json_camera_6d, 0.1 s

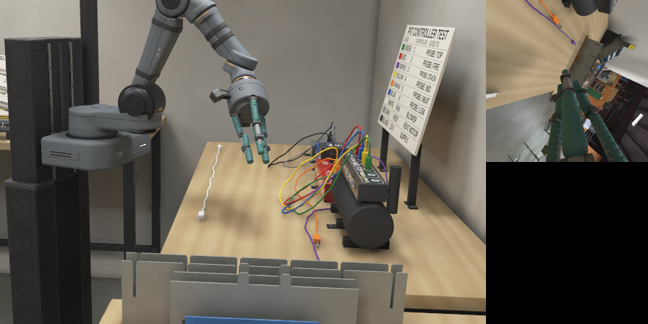R 35 -16 1395, 14 79 -60, 93 -31 -18, 28. Base. Camera 1347, 3 -97 -23
{"arm": {"position": [0.035, -0.016, 1.395], "rotation": [0.329, 0.531, 0.781, 0.934, -0.307, -0.184], "gripper": 0.028}, "base": [0.000, 0.000, 0.000]}

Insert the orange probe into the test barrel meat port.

{"arm": {"position": [0.037, -0.018, 1.396], "rotation": [0.413, 0.547, 0.728, 0.910, -0.278, -0.308], "gripper": 0.028}, "base": [0.000, 0.000, 0.000]}
